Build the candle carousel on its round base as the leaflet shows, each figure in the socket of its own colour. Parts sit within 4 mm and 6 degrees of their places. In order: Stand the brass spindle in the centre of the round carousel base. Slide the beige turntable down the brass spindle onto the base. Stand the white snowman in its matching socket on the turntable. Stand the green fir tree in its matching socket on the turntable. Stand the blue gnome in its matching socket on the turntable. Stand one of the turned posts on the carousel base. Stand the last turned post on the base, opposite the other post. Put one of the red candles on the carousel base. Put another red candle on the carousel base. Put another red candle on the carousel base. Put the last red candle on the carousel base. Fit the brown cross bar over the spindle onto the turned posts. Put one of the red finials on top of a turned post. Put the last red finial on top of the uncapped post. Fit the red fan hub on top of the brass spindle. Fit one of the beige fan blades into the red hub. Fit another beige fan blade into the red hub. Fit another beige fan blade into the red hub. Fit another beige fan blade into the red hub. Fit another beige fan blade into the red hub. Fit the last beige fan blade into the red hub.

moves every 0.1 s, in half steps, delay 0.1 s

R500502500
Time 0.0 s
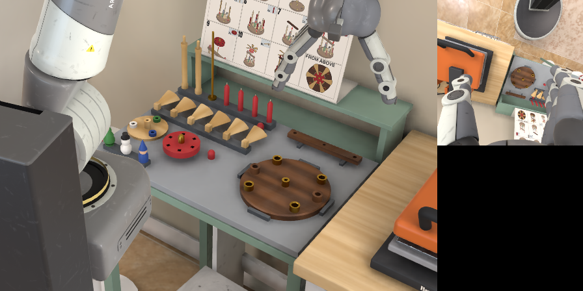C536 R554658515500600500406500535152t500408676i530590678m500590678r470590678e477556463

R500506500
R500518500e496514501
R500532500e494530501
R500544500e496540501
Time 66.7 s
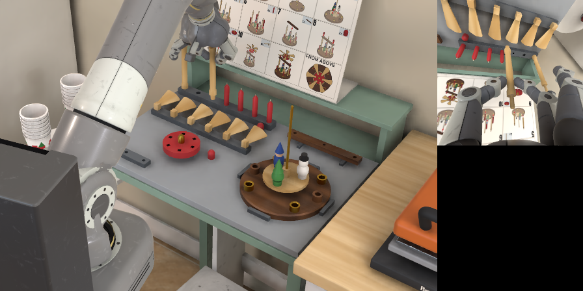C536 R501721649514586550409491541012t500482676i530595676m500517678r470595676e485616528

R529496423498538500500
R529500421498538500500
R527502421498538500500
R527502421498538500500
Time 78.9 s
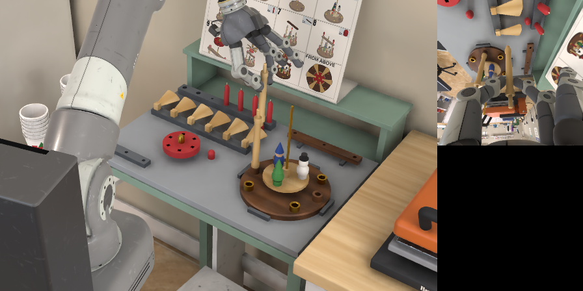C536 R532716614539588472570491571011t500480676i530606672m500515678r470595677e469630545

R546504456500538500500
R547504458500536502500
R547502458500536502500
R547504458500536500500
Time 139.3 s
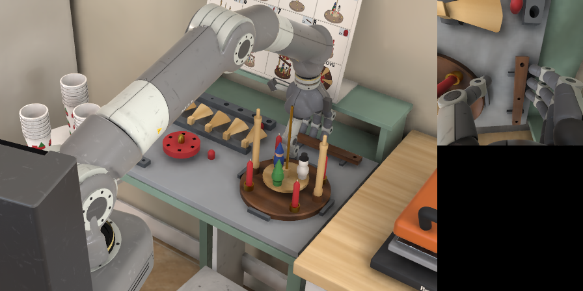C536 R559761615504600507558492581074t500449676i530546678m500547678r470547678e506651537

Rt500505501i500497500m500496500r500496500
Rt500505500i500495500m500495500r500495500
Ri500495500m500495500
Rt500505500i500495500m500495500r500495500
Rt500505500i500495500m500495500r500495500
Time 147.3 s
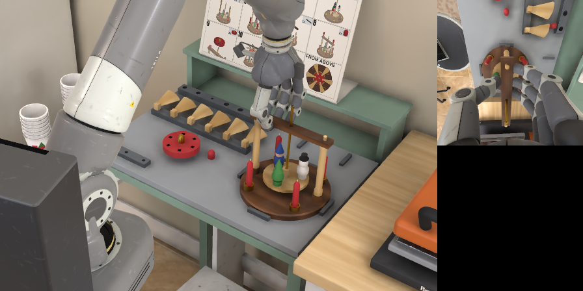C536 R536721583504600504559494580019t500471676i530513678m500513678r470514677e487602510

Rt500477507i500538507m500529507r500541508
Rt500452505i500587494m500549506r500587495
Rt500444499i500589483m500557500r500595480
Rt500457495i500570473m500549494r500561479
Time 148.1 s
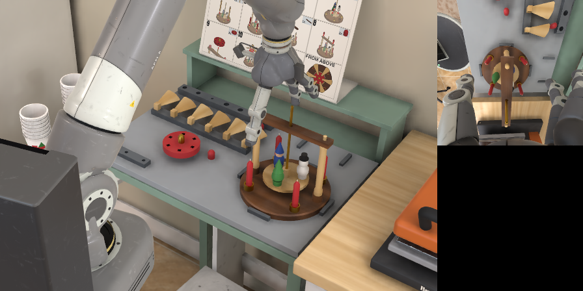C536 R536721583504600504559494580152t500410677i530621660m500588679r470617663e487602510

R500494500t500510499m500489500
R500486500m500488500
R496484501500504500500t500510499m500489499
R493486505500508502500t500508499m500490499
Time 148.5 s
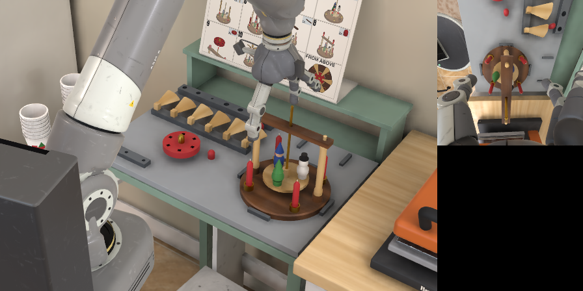C536 R536719583504600504559494580139t500417677i530625657m500579679r470625657e487602509

R486496511500512502500t500508500m500489500
R479508516502518502500t500507500m500488500
R472516524503526504500t500507500m500487500
R471520530505530503500t500507500m500488500
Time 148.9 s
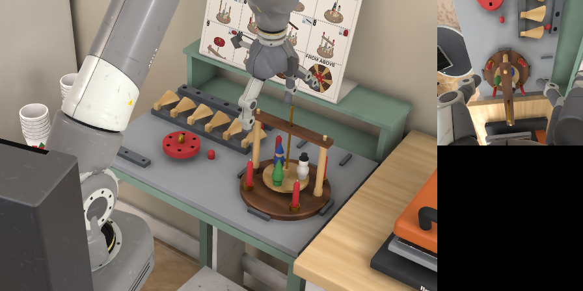C536 R533718586503600505569494572113t500427676i530625657m500564678r470625657e485601510

R476524533505534503500t500508499m500488500
R480524535505536503500t500508499m500488500
R485526538507534503500t500509500m500488500
R489528539507534503500t500509500m500488500
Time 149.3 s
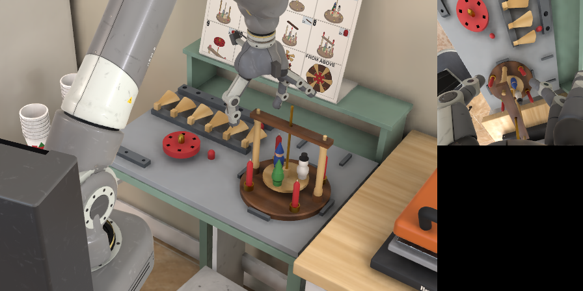C536 R528723594502600507586494551090t500436676i530625657m500549678r470625657e483604515

R496528540506534501500t500510500m500488500
R498530541506534501500t500510500m500488500
R502530542508534500500t500510500m500489500
R507530544508534500500t500512500m500495500
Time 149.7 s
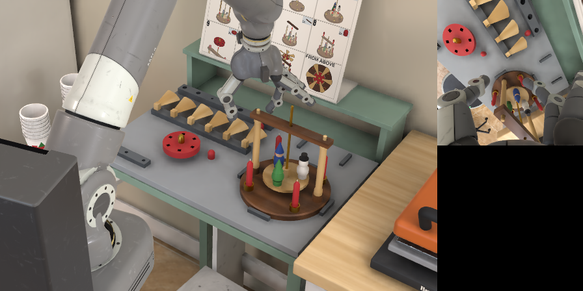C536 R526729603503599511596494526066t500446676i530625657m500535678r470625657e482609522

R508530541508534500500t500512500m500496500
R508530541508536498500t500512500
R507530544508536498500t500512500e493526528
R507532544506534499500t500501500m500497500e494530530
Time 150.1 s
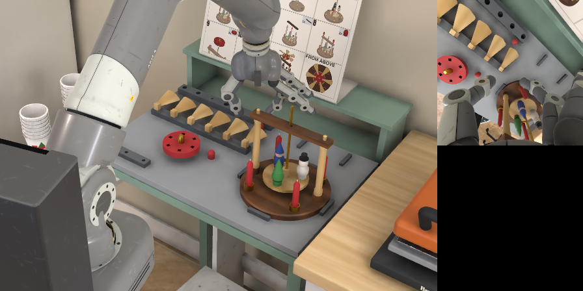C536 R528735612506599515600494498047t500459676i530625657m500530678r470625657e481615529

R509534543505534497500t500504499i500497502m500492498r500497503e488530533
R509532543507534496500t500502500i500499500m500499500r500501500e484530532
R509532543507534496500t500506499i500498501m500495499r500498502
R511534543507534496500t500503500i500502498m500505501r500501499
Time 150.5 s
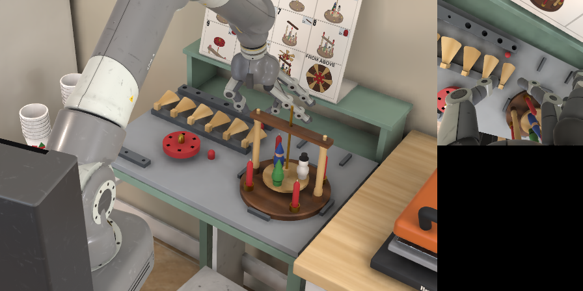C536 R530742622512598517596493472039t500464676i530623658m500526677r470625657e480623537

R509538543507534496500i500502499m500501500
R508538541507532495500t500502500m500505501
R507536535505528495500
R506534527504522497500
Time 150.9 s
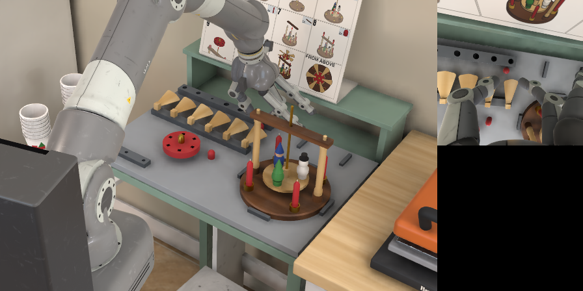C536 R532749630518597517586493450038t500466676i530625656m500528678r470623658e476634545

R506528517504514497500m500501500
R502522508
R500512502
R500506500
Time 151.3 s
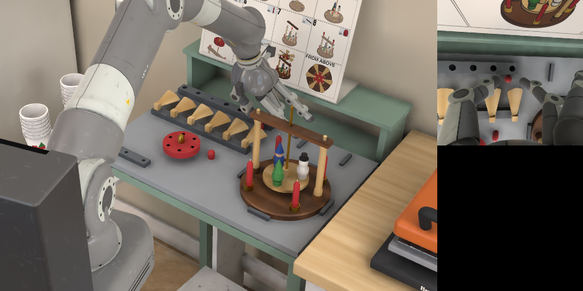C536 R533755635521596517580493440039t500467675i530625657m500530678r470623658e474641549

R500504500500502500500
hold
hold
hold
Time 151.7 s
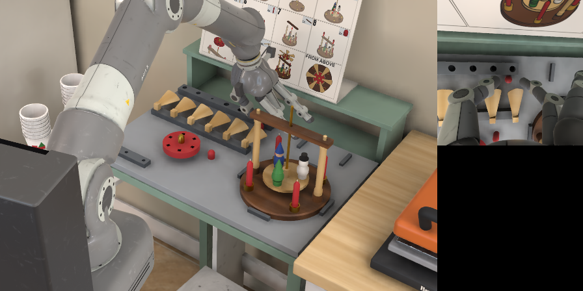C536 R533756635521596517579493440039t500467675i530625657m500530678r470623658e474642550

R500514498t500503500m500496500
R498528498t500504500m500495500
R498530498t500504500m500495500
R498522500t500504500m500495500
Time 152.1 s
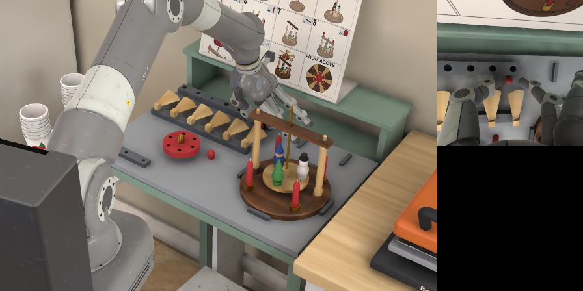C536 R533759635521596516580493440033t500470675i530625657m500526678r470623658e474643550

R500512500t500504500m500495500
R500506500t500504500m500495500
Rt500504500m500495500
Rt500504500m500495500
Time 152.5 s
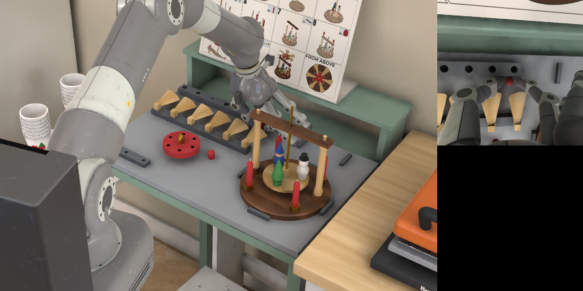C536 R532761635521596517580493440023t500474675i530625657m500521678r470623658e474645551

Rt500504500m500495500
Rt500504500m500495500
Rt500504500m500495500
Rt500501500m500497499r500501499
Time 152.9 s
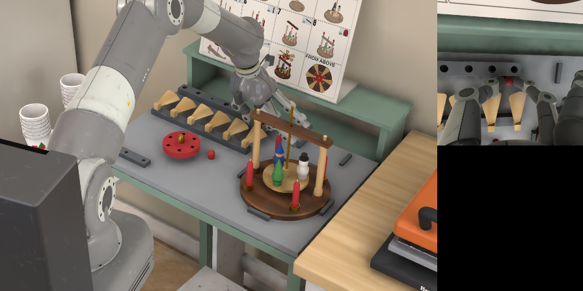C536 R533761635521596517580493440015t500477676i530625657m500516678r470623658e474645551

Rt500503499i500498502m500493497r500499500
Rt500506498i500493506m500489495r500495504
Rt500507497i500492507m500489495r500492506
Rt500508497i500492507m500489495r500493505
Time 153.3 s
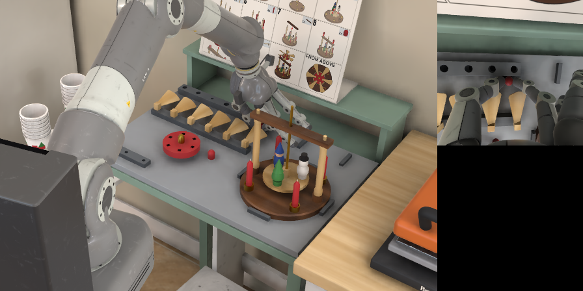C536 R533761635521596517580493440013t500478676i530621660m500514678r470617664e474645551

R500502500i500492506m500489496r500495503
R500494500i500492506r500499501
R500482500500498500500i500493505
R501464496500496500500i500494504r500503498
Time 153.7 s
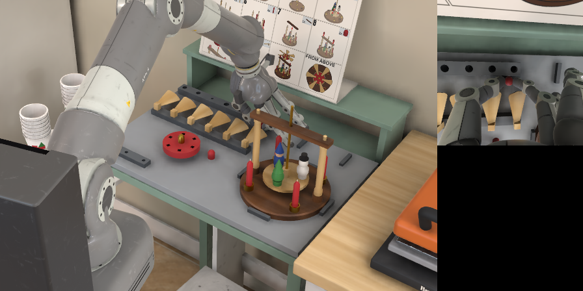C536 R533760635521596517580493440013t500478675i530612668m500515678r470606672e474644551

R500448490500492498500i500497502r500501499
R500432480500484498500
R497424466500476498500i500498501
R497426456500470498500
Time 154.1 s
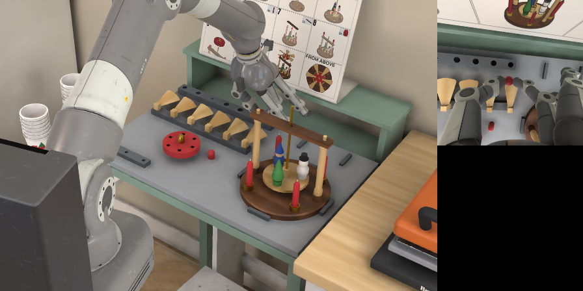C536 R532749632521596518584492446013t500478675i530608670m500515678r470605672e473635547

R494434450500466498500
R496444448498464498500i500497501
R496448448498464500500
R493450446500466500500i500496502
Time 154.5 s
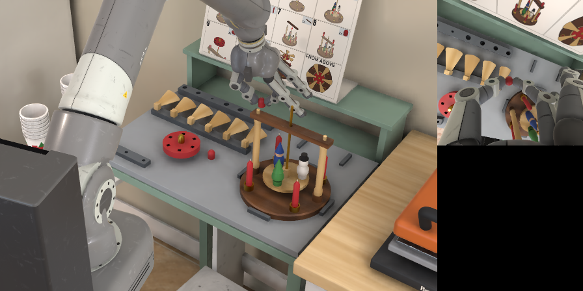C536 R532733620517596524595490472013t500478675i530603672m500515678r470603673e475617534

R493452446500466500500i500495503
R493454446500466498500
R495458446500466498500
R495458444500466500500
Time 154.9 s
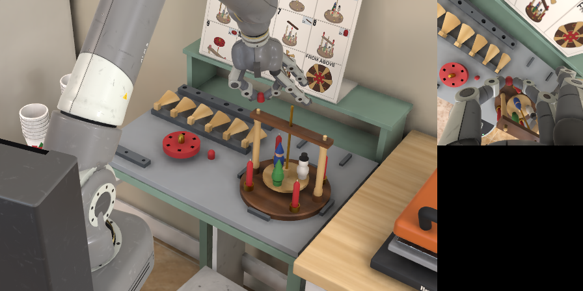C536 R530723610513595528599488495013t500478675i530599675m500515678r470603673e478605519

R494460442500466500500
R494466442500466500500
R494472442500468500500
R496480448500474500500
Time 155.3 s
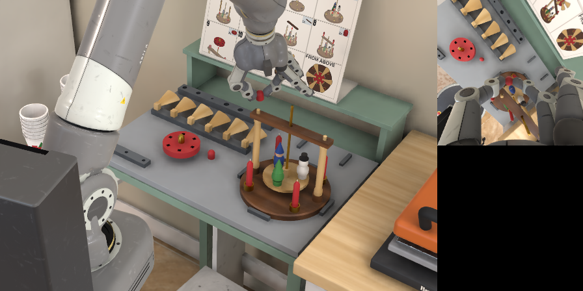C536 R529714597507595531597486521013t500478675i530598676m500515678r470603673e480596505

R495490456498478500500
R496500470498486502500
R499506484500492502500
hold
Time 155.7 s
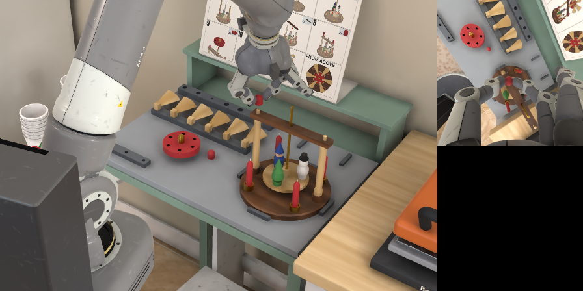C536 R528710587501595532592486537013t500478675i530598676m500515678r470603673e480593497

R500504498
hold
hold
hold
hold
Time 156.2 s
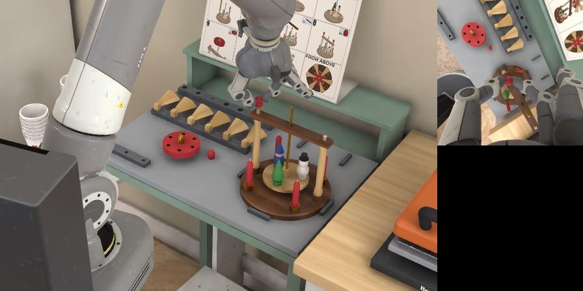C536 R528711587501595532591486538013t500478675i530598676m500515678r470603673e480593496

hold
R500504502492500502500
R503506504485500505500
R501508506485500505500
R503508504489500504500
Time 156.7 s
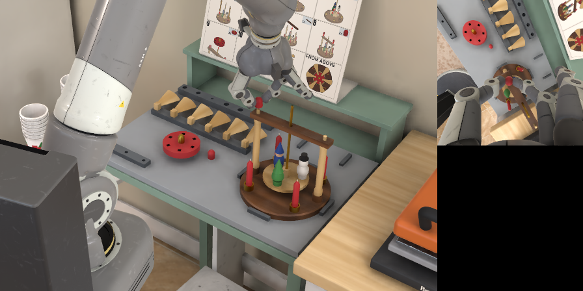C536 R528711587499596527591490539013t500478675i530598676m500515678r470603673e481594499

R500510500
R500512500498500500500
R498512500
R500512500
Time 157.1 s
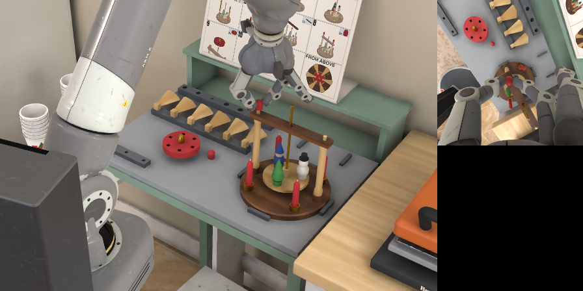C536 R528713587497598522592494539013t500478675i530598676m500515678r470603673e483596502

R500514500
R500512500
R500508500
hold
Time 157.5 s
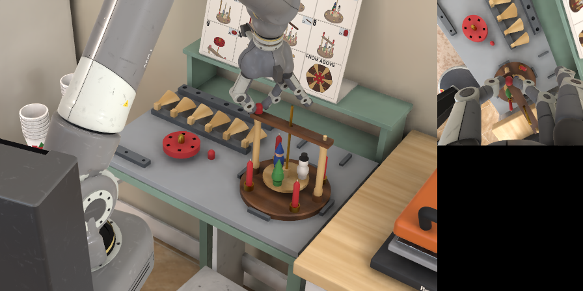C536 R528716587497598522592494539013t500478675i530598676m500515678r470603673e483597503

hold
R500504500t500504499m500495498r500503499
Rt500499500m500499500r500501500
Rt500498500m500501500
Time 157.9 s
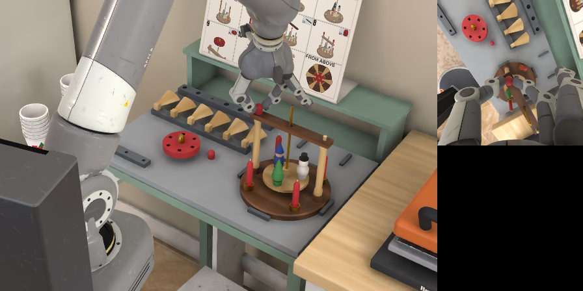C536 R528716587497598522592494539013t500478675i530598676m500515678r470603673e483597503

Rt500497500m500502500r500499501
R500494500t500496500m500504500
R498484500t500492500i500508496m500511500r500506496
R496474501500504500500t500491500i500515491m500512500r500514490
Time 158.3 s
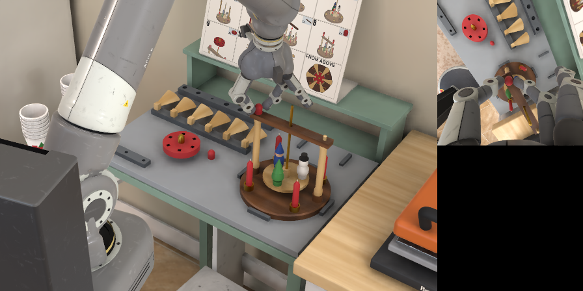C536 R528715587497598522592494539018t500476675i530598676m500517678r470603674e483597503

R492472502500510500500t500495500i500514491r500514490
R487476505500516500500i500511492m500505500r500514489
R479480506498522498500i500511491r500510492
R473484507498530498500i500511491r500507494
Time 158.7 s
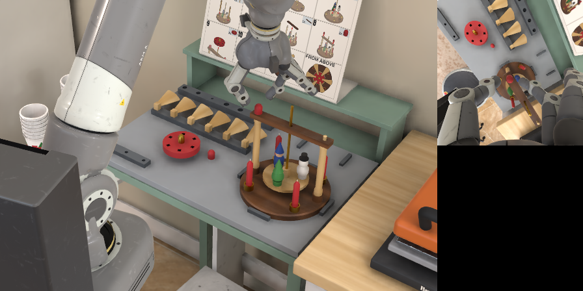C536 R527709588499598522594494533037t500468676i530613667m500529678r470617663e480594501

R469488510498534498500i500509493
R469490510498536498500
R469496508498536498500r500502498
R469500508498536498500
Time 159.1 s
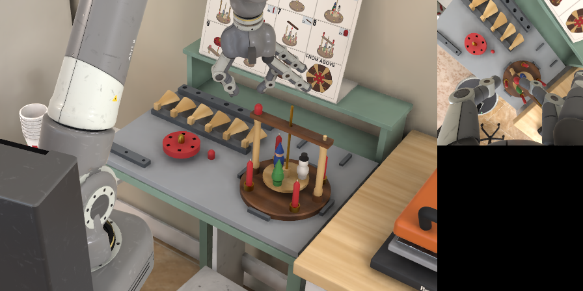C536 R521706589504598520599493512038t500468676i530624658m500530678r470623659e472592501

R471504508498536498500e480496504
R473510507498536500500
R475514507498536500500r500503497
R475518507498536500500
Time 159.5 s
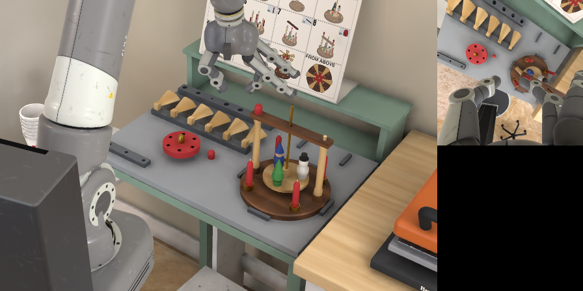C536 R514706591511598516598493480038t500468676i530625657m500530678r470623659e468592503

R475522505498538500500
R476526505498538500500
R481528506498536500500
R483532506498536500500
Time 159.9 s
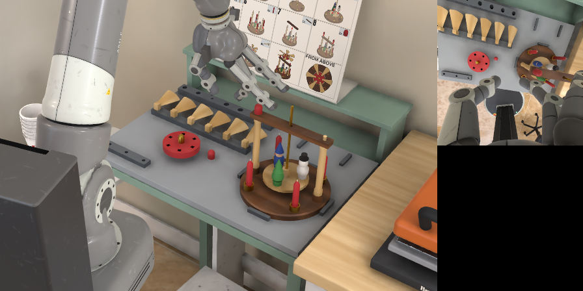C536 R509710592514598512589493456038t500468676i530625657m500530678r470622659e464593507

R481534508498536500500
R484536509498536500500
R485540509498536502500
R488544511498536502500
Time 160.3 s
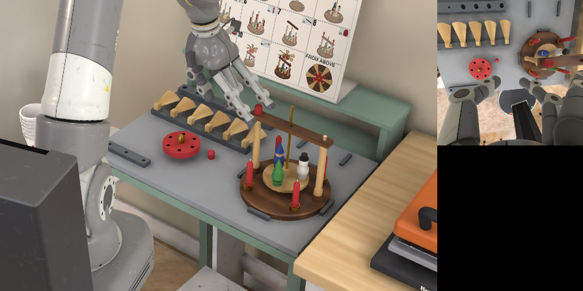C536 R505717594516599505571492430038t500468676i530625657m500530678r470622659e461596514

R491546514498536500500
R489548518498536502500
R492552520500536502500
R496558521500534502500
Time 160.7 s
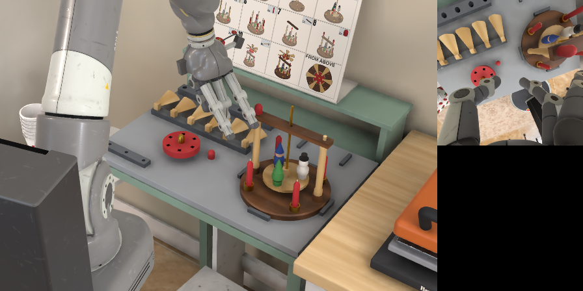C536 R502727597515599499548492413038t500468676i530625657m500530678r470622659e459603524

R497562525498534502500
R499566527498536502500
R499570527500534502500
R500570522501526504500
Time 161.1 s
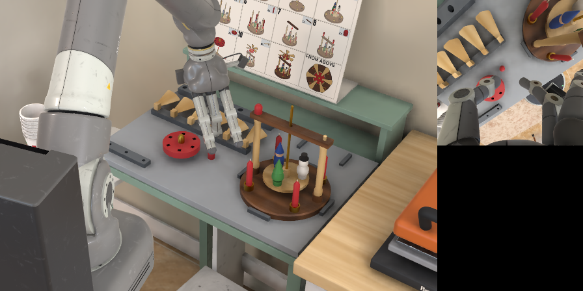C536 R502739601513599495526492404038t500468676i530625657m500530678r470622659e459614535

R501564516502518502500e514538528
R502546508502510500500
R500526502502504500500
R500512500
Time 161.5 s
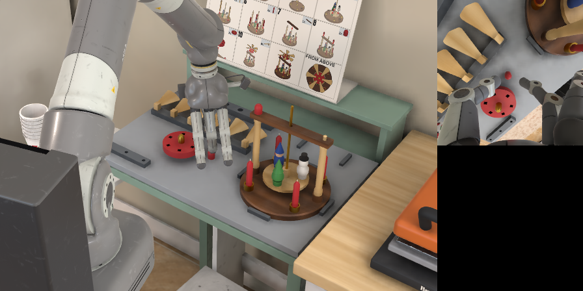C536 R502753605510599492508492401038t500468676i530625657m500530678r470622659e461623543

R500506500
hold
hold
hold
R498516500t500504500m500495500r500502498
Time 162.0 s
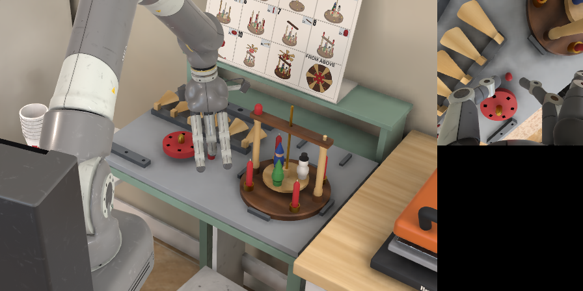C536 R502755606510599493507492401038t500468676i530625657m500530678r470622659e461624543

R498530498
R498532500t500504500m500495500
R500524500t500504500m500495500r500503497
R500514500t500504500m500495500
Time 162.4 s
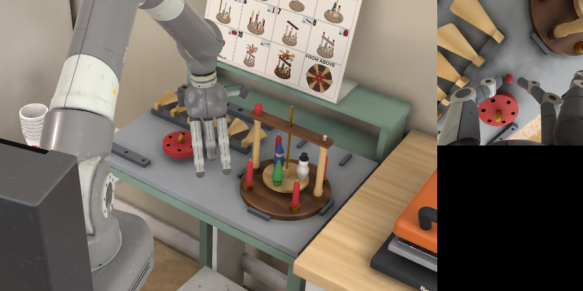C536 R501760605510599493507492401030t500472676i530625657m500525678r470621660e461627545

Rt500504500m500495500
Rt500504500m500495500
Rt500504500m500495500
Rt500504500m500495500
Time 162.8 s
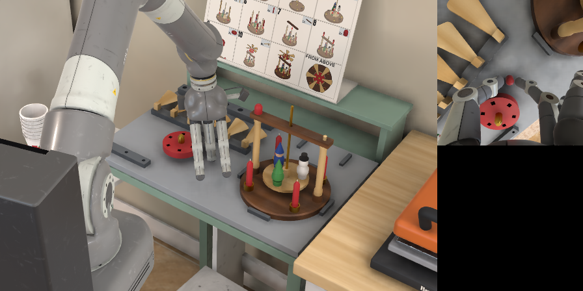C536 R501761606510599493507493401021t500475676i530625657m500519678r470621660e461627545

Rt500504500m500495500
Rt500505500m500495500
Rt500502499m500496498
Rt500504498i500497502m500492496r500501499
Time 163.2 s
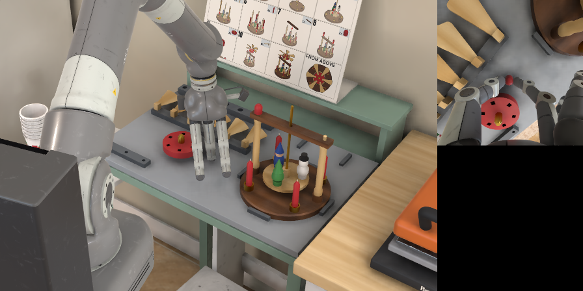C536 R501761606510599493507493401015t500478676i530625657m500516679r470621660e461627545

Rt500507497i500493506m500488494r500496503
Ri500493506r500493506
Rt500508497i500492506m500490496r500493505
R500500500i500492506r500495503
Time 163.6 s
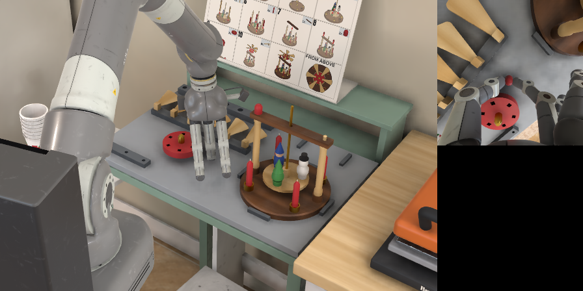C536 R501761606510599493507493401013t500478676i530620661m500514677r470616664e461627545

R500494500i500492506r500496503
R502482498i500492505r500493504
R504464491t500507498i500492505r500493504
R506450480500502500500r500497502
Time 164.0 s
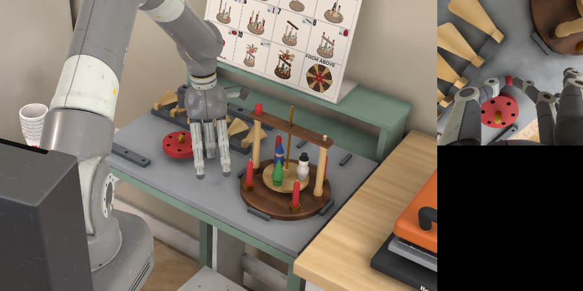C536 R501760605510599493507492401012t500478675i530611668m500514677r470610669e461626544

R511438463500506502500i500494503r500495502
R518430447500506502500
R524428436500508500500i500495503r500497502
R527430431500508500500i500495502r500495502
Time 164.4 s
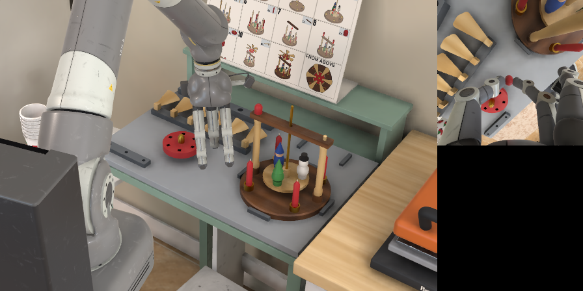C536 R504746598509599494504494400012t500478675i530602673m500514677r470601674e460615536

R531434433500508500500
R535436432498510500500r500498501
R539438431498510500500i500498501r500498501e509454435
R545440432500510500500
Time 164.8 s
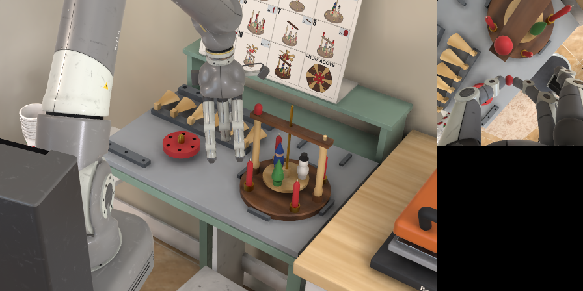C536 R511730583509599494497495400012t500478675i530596675m500514677r470597676e460602522

R554444434500510502500
R561446439498510502500
R569452445498510500500
R576458452498512500500
